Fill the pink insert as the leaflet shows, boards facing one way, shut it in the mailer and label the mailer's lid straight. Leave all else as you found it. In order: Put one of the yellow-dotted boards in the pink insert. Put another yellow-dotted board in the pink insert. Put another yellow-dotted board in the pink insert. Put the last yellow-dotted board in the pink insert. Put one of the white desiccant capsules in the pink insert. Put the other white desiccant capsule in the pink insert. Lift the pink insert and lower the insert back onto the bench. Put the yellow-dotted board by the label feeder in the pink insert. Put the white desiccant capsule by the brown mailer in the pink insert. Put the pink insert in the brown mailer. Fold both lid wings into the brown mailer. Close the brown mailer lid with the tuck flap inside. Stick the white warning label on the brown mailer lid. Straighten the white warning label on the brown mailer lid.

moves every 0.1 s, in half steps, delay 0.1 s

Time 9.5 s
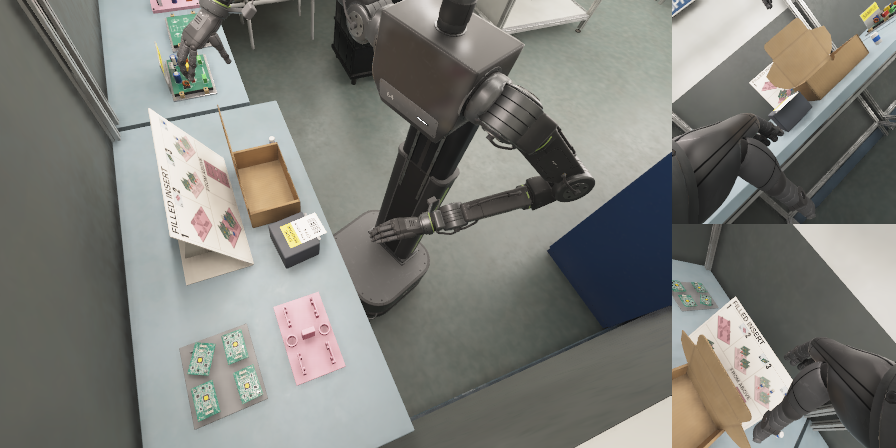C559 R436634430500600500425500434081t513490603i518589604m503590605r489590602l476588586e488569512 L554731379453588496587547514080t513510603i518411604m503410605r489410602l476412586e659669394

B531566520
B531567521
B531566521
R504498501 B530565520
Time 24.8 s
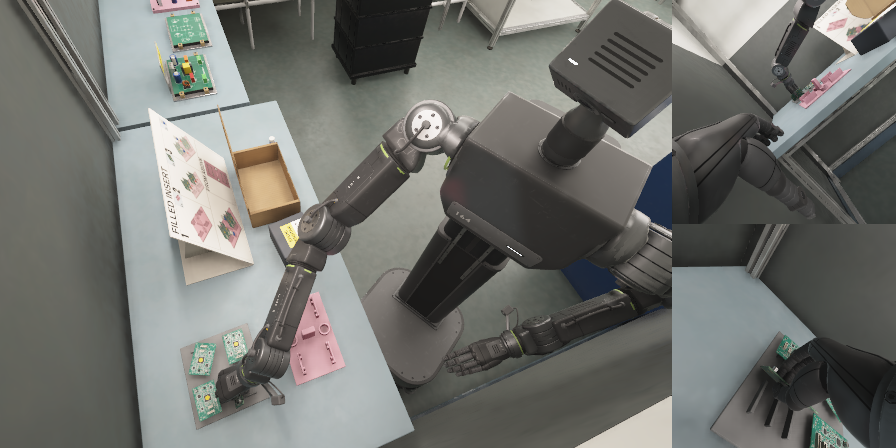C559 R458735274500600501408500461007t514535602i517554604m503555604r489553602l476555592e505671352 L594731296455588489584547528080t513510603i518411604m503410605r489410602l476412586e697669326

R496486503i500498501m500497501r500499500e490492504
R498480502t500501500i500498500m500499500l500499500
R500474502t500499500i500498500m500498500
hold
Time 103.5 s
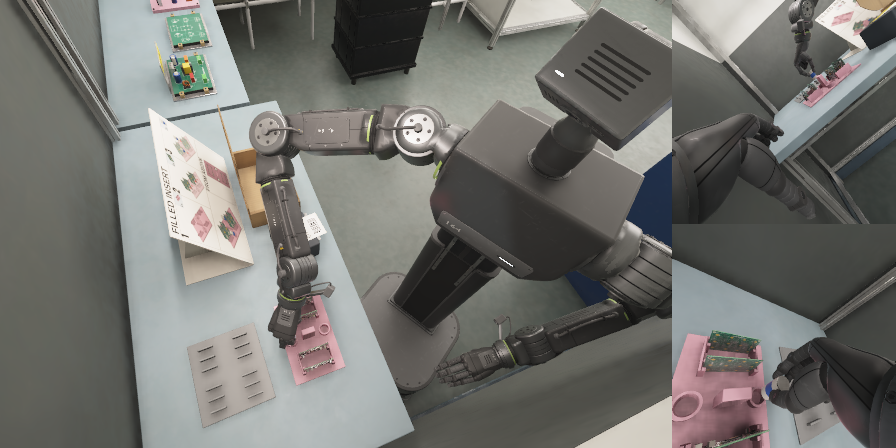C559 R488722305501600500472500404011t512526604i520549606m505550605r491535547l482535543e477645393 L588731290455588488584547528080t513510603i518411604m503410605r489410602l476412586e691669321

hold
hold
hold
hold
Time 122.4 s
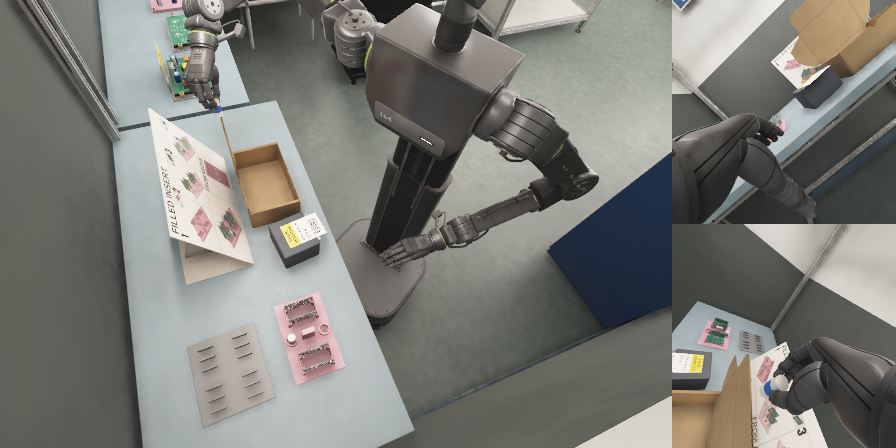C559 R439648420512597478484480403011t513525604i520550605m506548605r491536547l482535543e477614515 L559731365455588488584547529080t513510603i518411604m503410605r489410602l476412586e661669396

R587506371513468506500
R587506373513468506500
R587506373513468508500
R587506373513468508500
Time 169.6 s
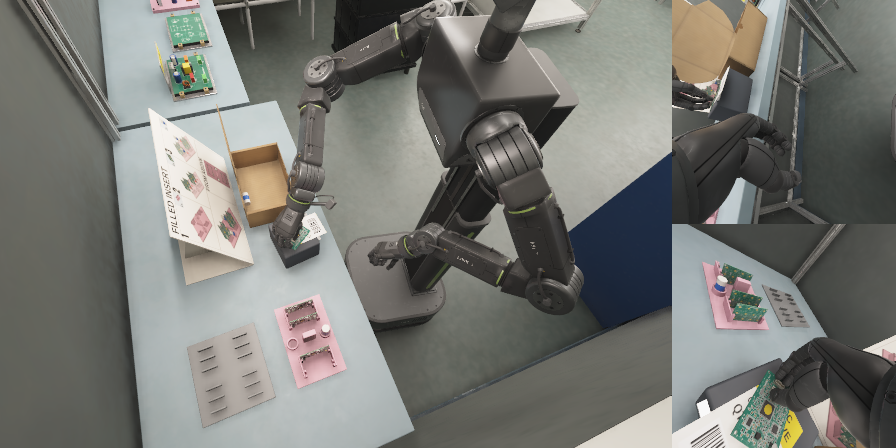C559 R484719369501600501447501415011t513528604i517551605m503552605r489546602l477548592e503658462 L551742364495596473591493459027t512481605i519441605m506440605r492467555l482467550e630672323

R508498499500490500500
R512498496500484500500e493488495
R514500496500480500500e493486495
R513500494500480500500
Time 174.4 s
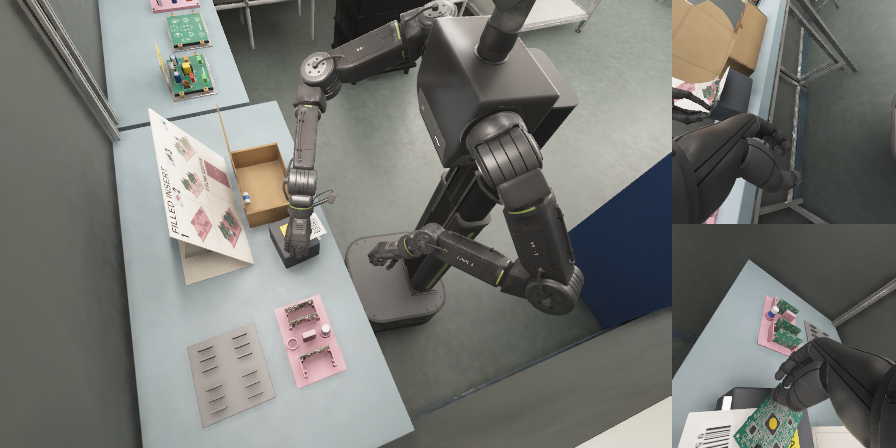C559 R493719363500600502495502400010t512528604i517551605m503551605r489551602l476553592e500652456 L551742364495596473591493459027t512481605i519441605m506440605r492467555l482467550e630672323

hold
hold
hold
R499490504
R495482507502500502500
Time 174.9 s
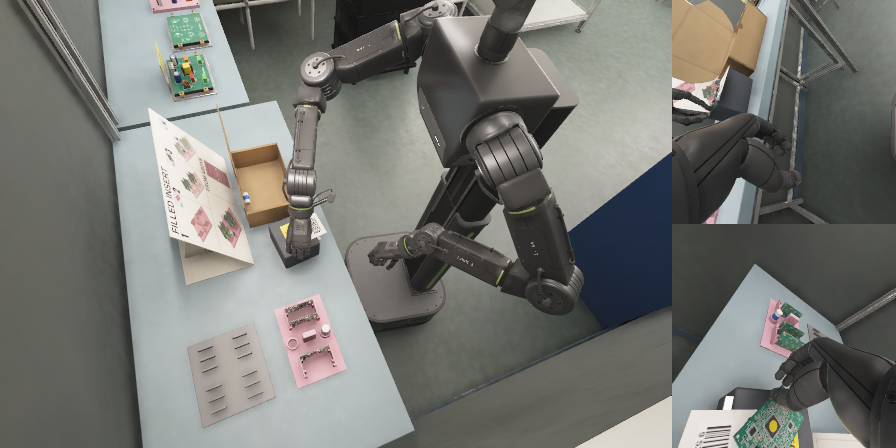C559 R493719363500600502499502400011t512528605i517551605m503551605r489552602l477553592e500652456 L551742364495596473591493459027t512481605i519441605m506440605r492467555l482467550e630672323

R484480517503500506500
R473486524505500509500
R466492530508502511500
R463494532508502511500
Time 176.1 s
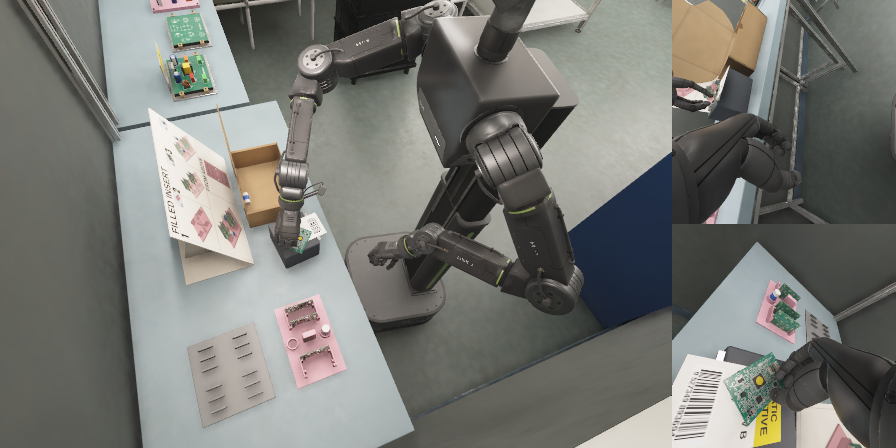C559 R484719370490599509498509400011t512528605i517551605m503551605r489552602l477553592e499649459 L551742364495596473591493459027t512481605i519441605m506440605r492467555l482467550e630672323

R517500493
R517500493
R517500493
R517500493
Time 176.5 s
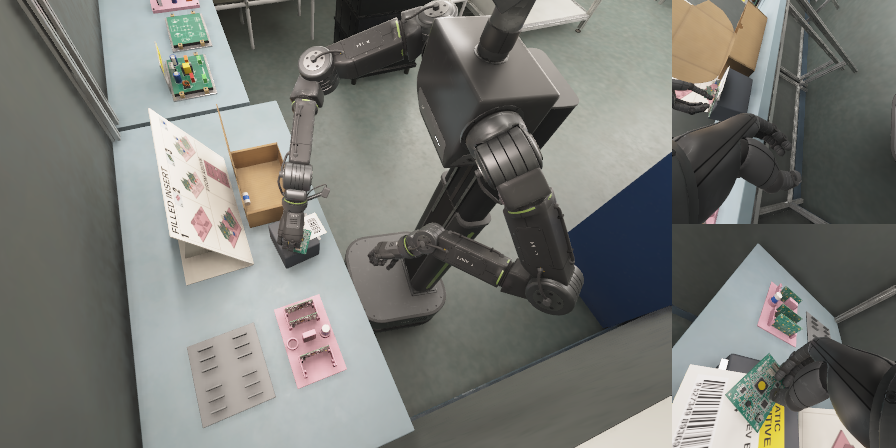C559 R487719369490599509498509400011t512528605i517551605m503551605r489552602l477553592e499649458 L551742364495596473591493459027t512481605i519441605m506440605r492467555l482467550e630672323

R517498493e500496490
R515498494i501501501
R512498496i501502501
Ri500501500
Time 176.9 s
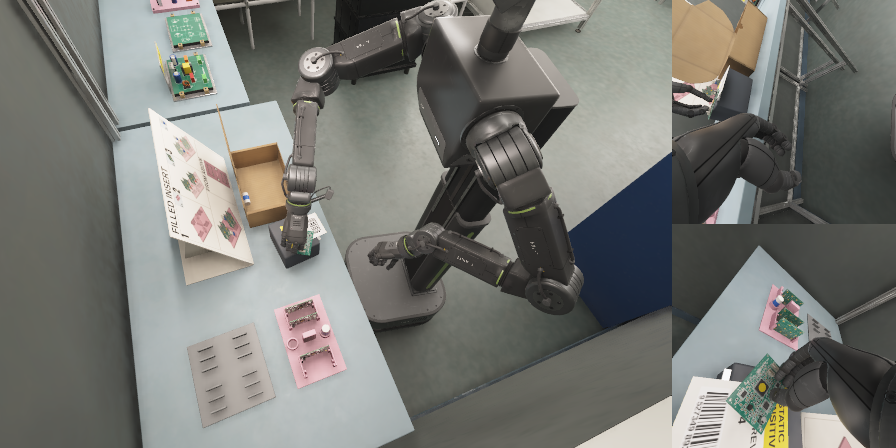C559 R489719367490599509498509400011t513528605i518551605m503551605r489552602l477553592e499649456 L551742364495596473591493459027t512481605i519441605m506440605r492467555l482467550e630672323

R504500501
hold
hold
hold
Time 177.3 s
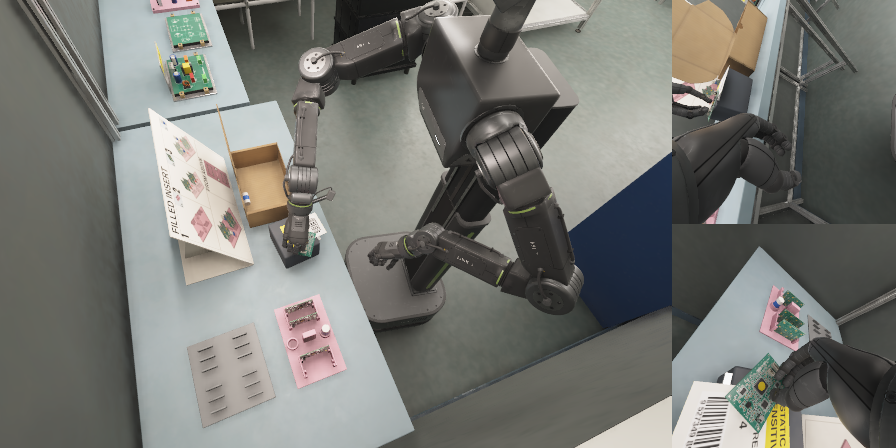C559 R490719367490599509498509400011t513527605i518551605m503551605r489552602l477553592e499649456 L551742364495596473591493459027t512481605i519441605m506440605r492467555l482467550e630672323

R501500504494500499500
R501500504488500498500
R501500506481500497500i500501501
R501500506479500497500
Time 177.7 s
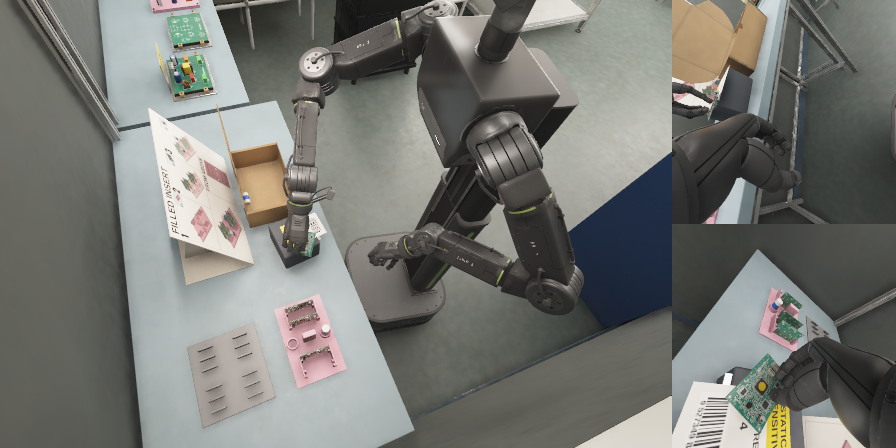C559 R490719367491599505498505400011t513527605i518551605m503551605r489552602l477553592e499649457 L551742364495596473591493459027t512481605i519441605m506440605r492467555l482467550e630672323

R501500506
R501500504491500497500
R502500502498494498500
R502502502498488498500i500499499
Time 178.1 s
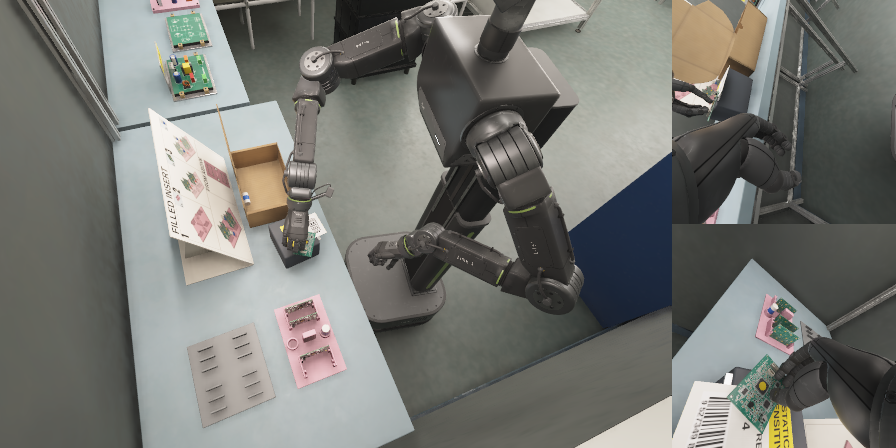C559 R490719367492600497498497400011t512528605i518552606m503551605r489552602l477553592e500651461 L551742364495596473591493459027t512481605i519441605m506440605r492467555l482467550e630672323

R502502502500484500500
R502502502500482500500
R502502502500480500500
R504500501498480500500
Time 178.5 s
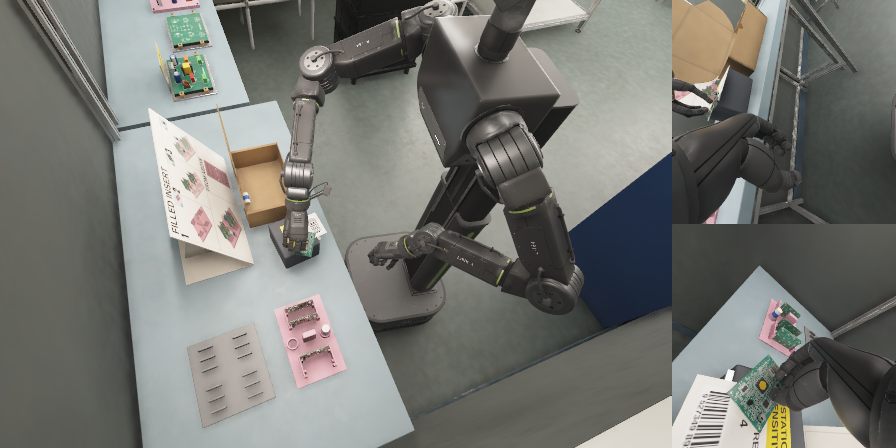C559 R490719367493600497506497400011t513528605i517551605m503551605r489552602l477553592e499651461 L551742364495596473591493459027t512481605i519441605m506440605r492467555l482467550e630672323

R505502503498480500500
R505502503500482500500i501500501e499498494
R505502503500482500500
R505502503500480500500t499499500
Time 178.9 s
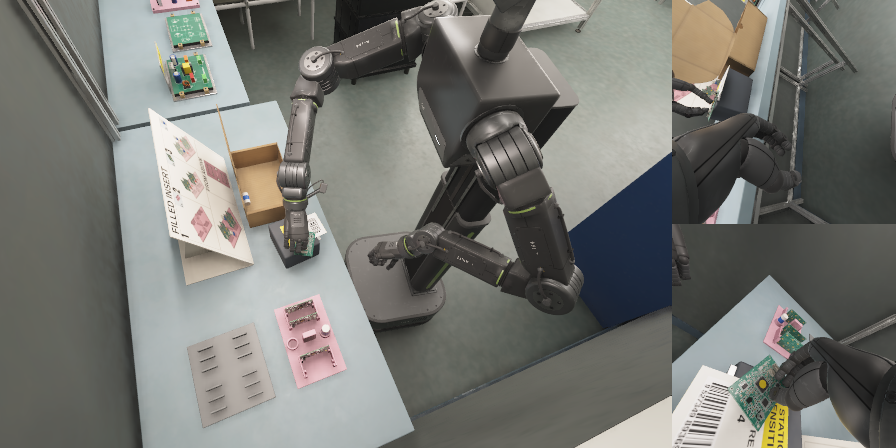C559 R490719367493600495517496402010t513528604i518551605m503551605r489552602l477553592e499651461 L551742364495596473591493459027t512481605i519441605m506440605r492467555l482467550e630672323

R507502503500480500500t499499500
R507502503500480500500
Rt499499500
R505500503502492500500t499499500i500501500
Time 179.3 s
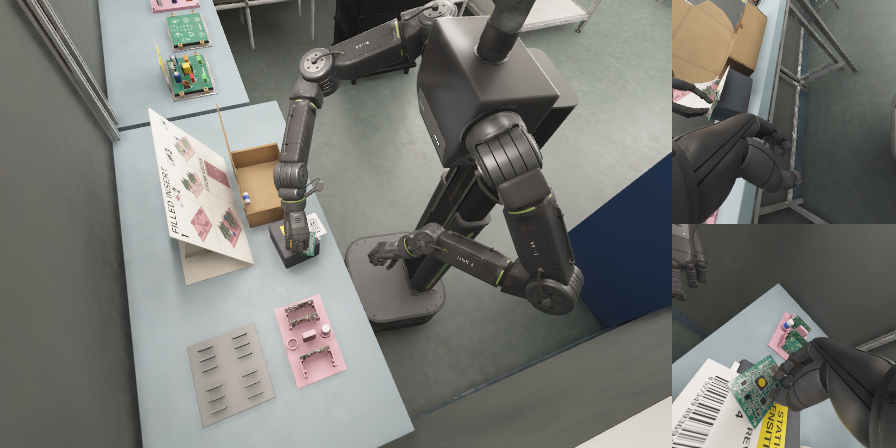C559 R490719367494600494528496404010t513528604i518550606m503551605r489552602l477553592e500651460 L551742364495596473591493459027t512481605i519441605m506440605r492467555l482467550e630672323

R504500501507496503500
R502500502513498506500
R504500499516500510500i500501500
R504498499518500511500
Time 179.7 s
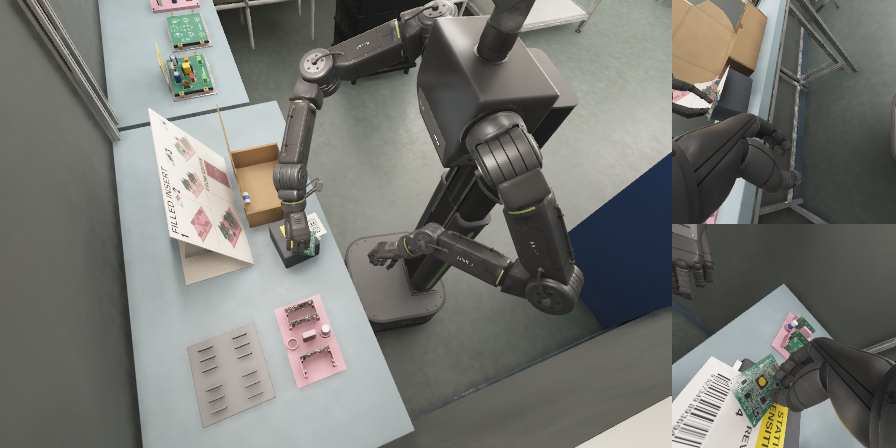C559 R491719367492600498530501405011t512528604i518551605m503551605r489552602l477553592e500651458 L551742364495596473591493459027t512481605i519441605m506440605r492467555l482467550e630672323

hold
Ri500502500
hold
hold
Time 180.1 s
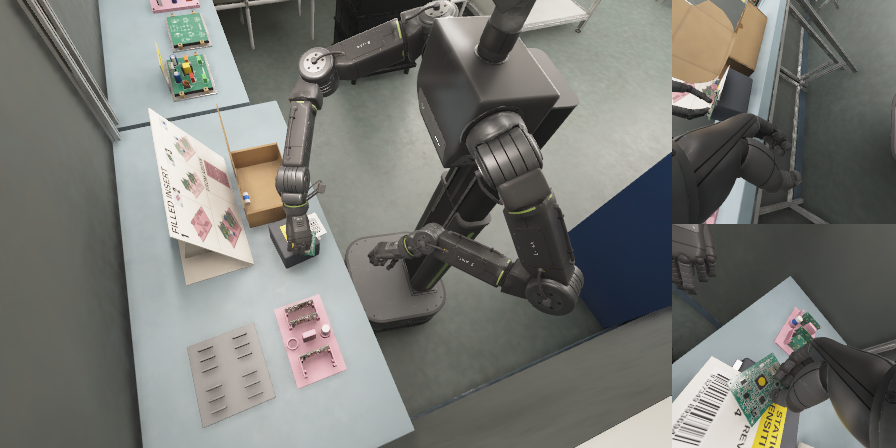C559 R491719367488599505530508405011t512527604i518551605m503551605r489552602l477553592e499648455 L551742364495596473591493459027t512481605i519441605m506440605r492467555l482467550e630672323

R506498501
R510498498
R516500496
R516500496i500501501
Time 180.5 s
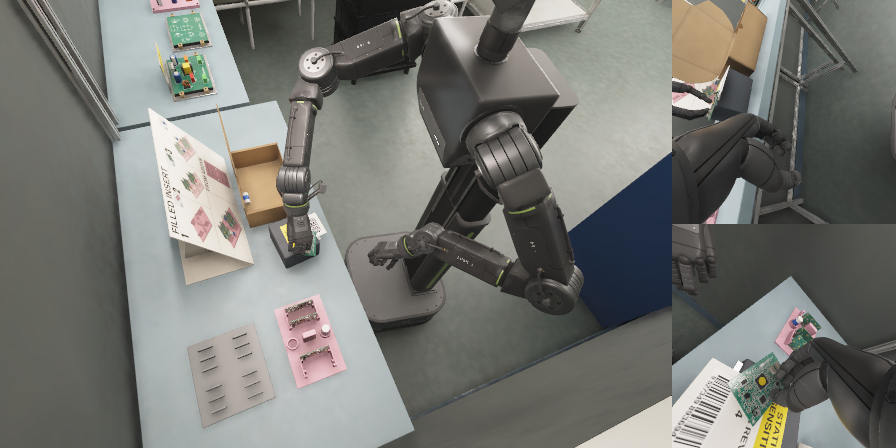C559 R491719367488599505530508405011t512527604i518551605m503551605r489552602l477553592e499648455 L551742364495596473591493459027t512481605i519441605m506440605r492467555l482467550e630672323

R516500496
R514500498
R512500498t501500500
hold
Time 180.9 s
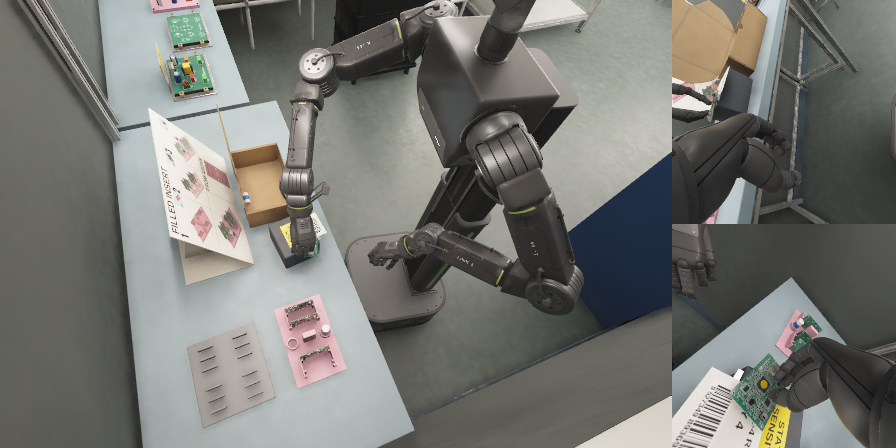C559 R493719366488599505530508405011t512527604i517551605m503551605r489552602l477553592e499648454 L551742364495596473591493459027t512481605i519441605m506440605r492467555l482467550e630672323

hold
Rt501501500
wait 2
R502496502i501502500
hold
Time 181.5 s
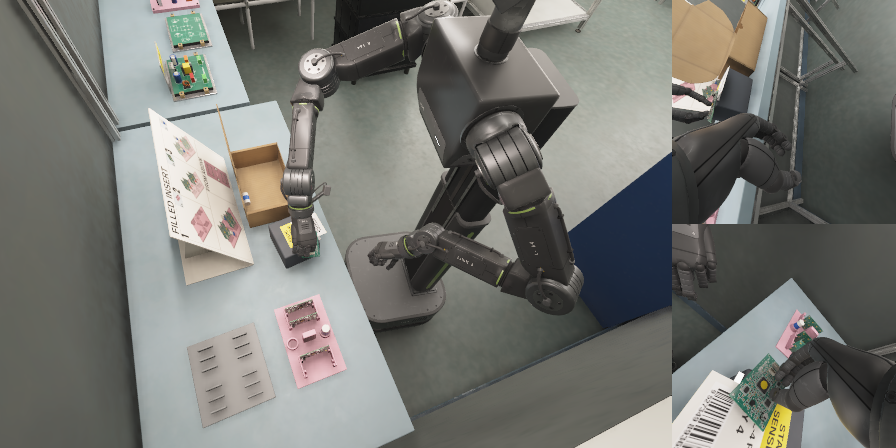C559 R494719366488599505530508405010t513528604i517551605m503551605r489552602l477553592e499648454 L551742364495596473591493459027t512481605i519441605m506440605r492467555l482467550e630672323

R500494502
R500492502t499500500i500499500
hold
hold
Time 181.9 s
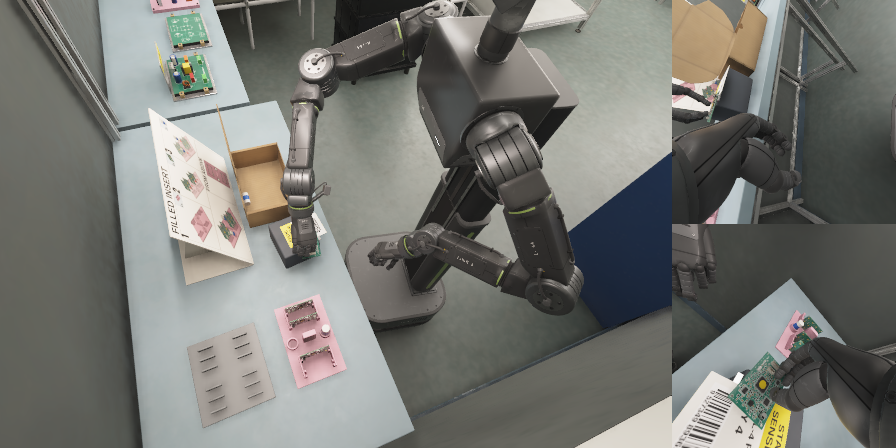C559 R494718366488599505530508405011t513528604i518552605m503551605r489552602l477553592e499647454 L551742364495596473591493459027t512481605i519441605m506440605r492467555l482467550e630672323

hold
hold
R500490502t500494500i500506500m500506500r500506500l500506500e496486499
R501478504t500493500l500507500e494482501
R503460504m500506500e489468506
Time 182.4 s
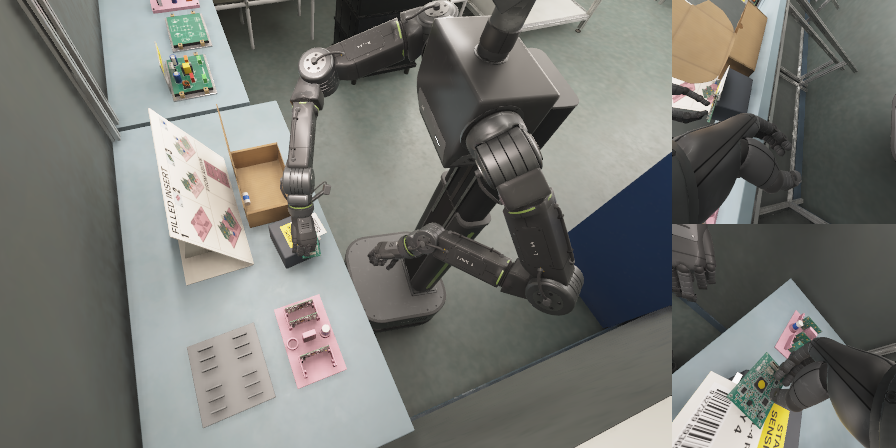C559 R494718366488599505530508405012t512527604i518552605m503552605r489553602l477554592e499647454 L551742364495596473591493459027t512481605i519441605m506440605r492467555l482467550e630672323

R503444504500500502500e487464508
R502430502r500501500
R500424502
R502444502
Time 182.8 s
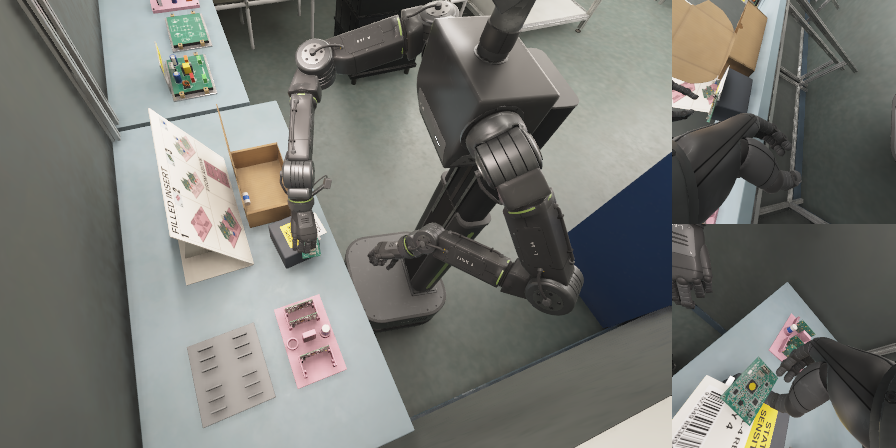C559 R494710366487599505529509405023t512521604i518557605m503558605r489558602l477560592e497641455 L551742364495596473591493459027t512481605i519441605m506440605r492467555l482467550e630672323

R502468502
hold
hold
hold
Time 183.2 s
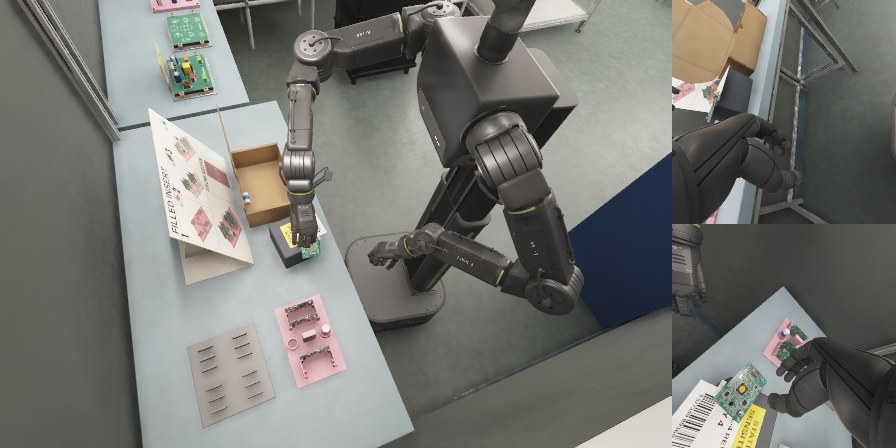C559 R494703366487599505530509405024t512521604i518557605m503558605r489558602l477560592e496638456 L551742364495596473591493459027t512481605i519441605m506440605r492467555l482467550e630672323

hold
Le523506533
Le545512568
Le560516598
Le560516614
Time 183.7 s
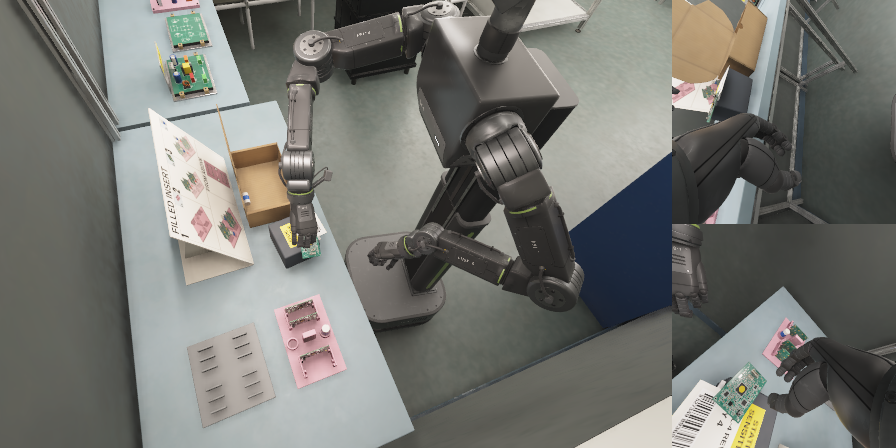C559 R494703365487599505530509405024t512521604i518557605m503558605r489558602l477560592e496638456 L551742364495596473591493458027t512481605i519441605m506440605r492467555l482467550e633673327

Le551514622
Le542514627
Le529510609
hold
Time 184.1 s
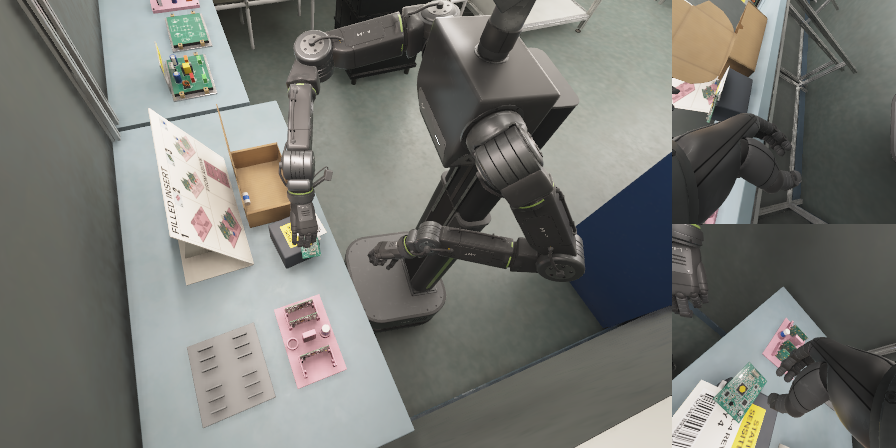C559 R494703366487599505530509405024t512521604i518557605m503558605r489558602l477560592e496638456 L551742364495596473591493458027t512481605i519441605m506440605r492467555l482467550e642675345

hold
hold
hold
hold
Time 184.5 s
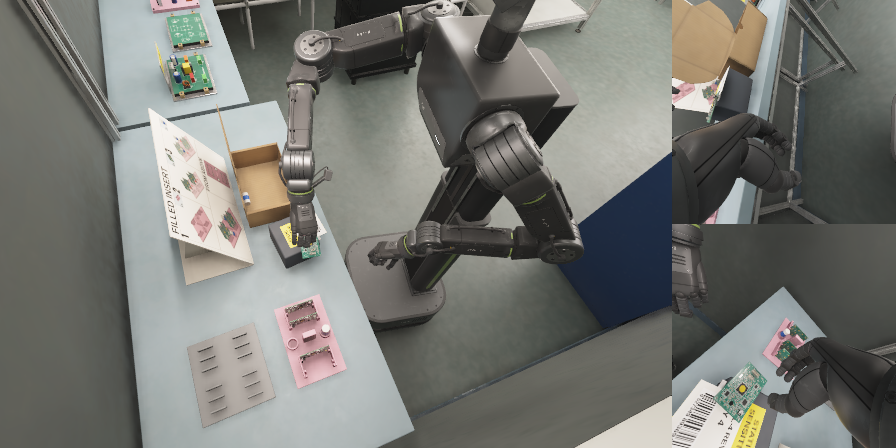C559 R494703366487599505530509405024t512521604i518557605m503558605r489558602l477560592e496638456 L551742364495596473591493459027t512481605i519441605m506440605r492467555l482467550e644676354

hold
R506498513495512507500
R512496524488522512500
R515496532482530517500
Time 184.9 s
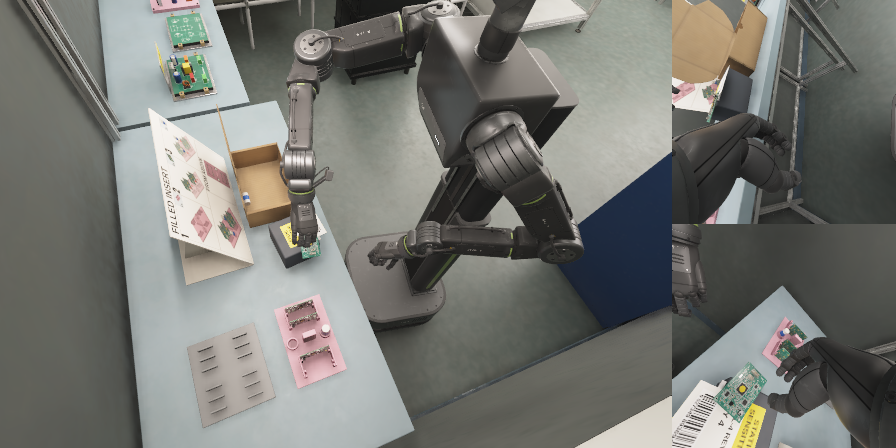C559 R494703367485599504524508403024t512521604i518557605m503558605r489558602l477560592e495637458 L551742364495596473591493459027t512481605i519441605m506440605r492467555l482467550e644676354

R519494533481530519500
R521496533479532520500
R521496533479532520500
R519496531479534520500
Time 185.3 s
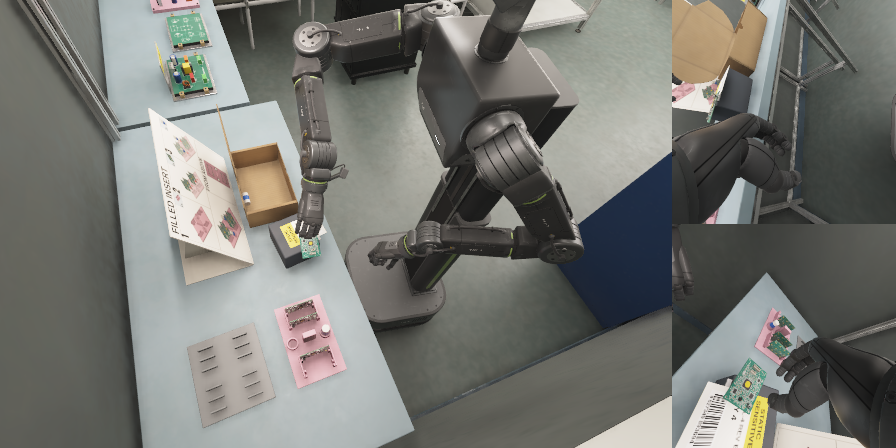C559 R497703371476597498509500400024t512521604i518557605m503558605r489558602l477560592e495638465 L551742364495596473591493459027t512481605i519441605m506440605r492467555l482467550e644676354

R519494531479534521500
R517496532481534521500
R517496532481534521500
R517496532481534521500
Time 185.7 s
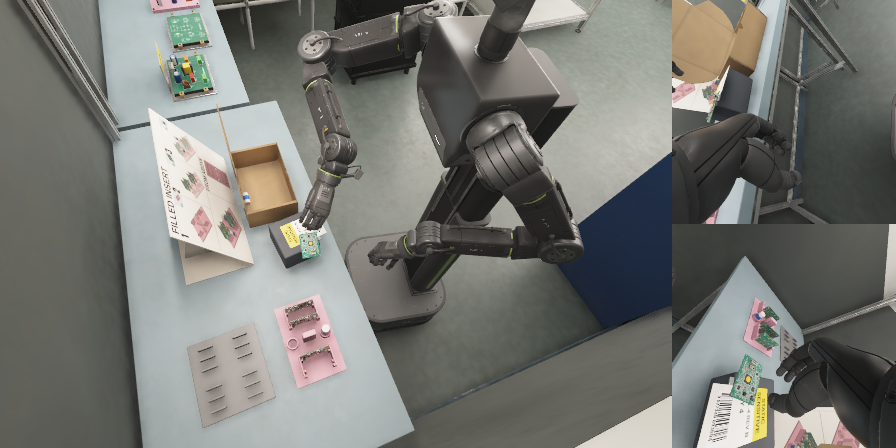C559 R499702376464593492491488401024t512521604i518557605m503558605r489558602l477560592e498648473 L551742364495596473591493459027t512481605i519441605m506440605r492467555l482467550e644676354

R517496530481532521500
R514498522486524516500
hold
R505500505
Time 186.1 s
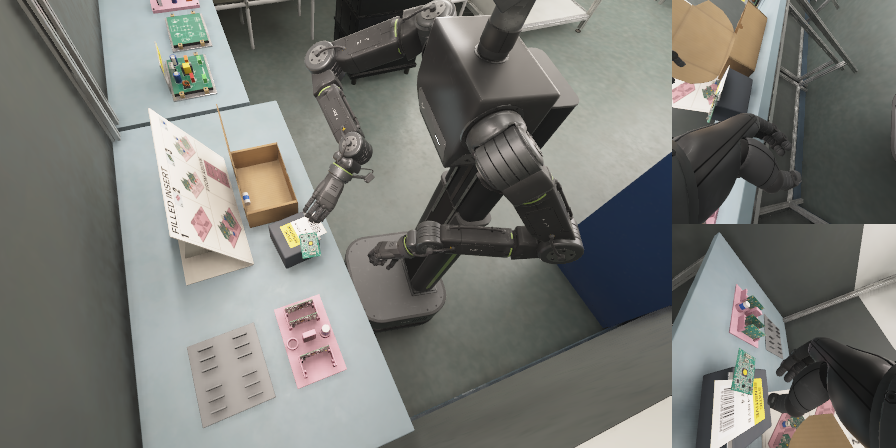C559 R501701380453588490477477405024t512521604i518557605m503558605r489558602l477560592e503658478 L551742364495596473591493459027t512481605i519441605m506440605r492467555l482467550e644676354

hold
hold
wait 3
R502500500e496494499
hold
